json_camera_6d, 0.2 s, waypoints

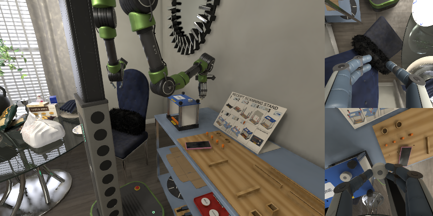R 265 -89 1079, 2 95 30, 5 30 -95, 26, tips 0 -21 144, 12 22 146, -12 22 146. L -438 -208 1547, 1 94 35, -97 9 -21, 32, tips 0 25 145, 12 -25 146, -12 -25 147. Base. Camera 582, -2 -94 -34
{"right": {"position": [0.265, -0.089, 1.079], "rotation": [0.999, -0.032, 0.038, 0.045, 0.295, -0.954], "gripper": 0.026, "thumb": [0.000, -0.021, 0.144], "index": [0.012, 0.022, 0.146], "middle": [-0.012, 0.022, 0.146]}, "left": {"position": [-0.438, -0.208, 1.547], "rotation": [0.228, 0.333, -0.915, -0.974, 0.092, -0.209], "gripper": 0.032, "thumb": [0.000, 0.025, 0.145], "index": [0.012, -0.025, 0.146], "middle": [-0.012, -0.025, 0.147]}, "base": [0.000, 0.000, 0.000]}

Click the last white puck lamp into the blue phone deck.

{"right": {"position": [0.205, -0.111, 1.126], "rotation": [0.953, -0.115, 0.281, 0.302, 0.281, -0.911], "gripper": 0.011, "thumb": [0.000, 0.003, 0.133], "index": [0.012, 0.001, 0.139], "middle": [-0.012, 0.000, 0.138]}, "left": {"position": [-0.438, -0.208, 1.547], "rotation": [0.228, 0.333, -0.915, -0.974, 0.092, -0.209], "gripper": 0.033, "thumb": [0.000, 0.025, 0.145], "index": [0.012, -0.025, 0.146], "middle": [-0.012, -0.025, 0.147]}, "base": [0.000, 0.000, 0.000]}
